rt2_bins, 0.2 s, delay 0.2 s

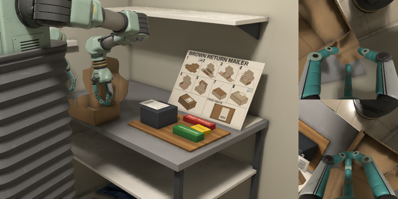R 482 -54 92, 0 -18 -98, 20 96 -17, 1, tips 0 -8 147, 7 4 148, -9 5 147. L 500 211 108, 5 -6 -100, -98 21 -7, 56, tips 0 36 147, 32 -18 147, -31 -18 147. Base. Camera -701 -956 592, 82 48 -31, 51 -86 1

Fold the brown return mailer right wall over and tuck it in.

0 127 128 125 128 128 128 255 128 132 127 124 126 126 132 125 126 128 128 128 128 128 128 153 128 128 128 128 128 128 128 128 128 128 128 128
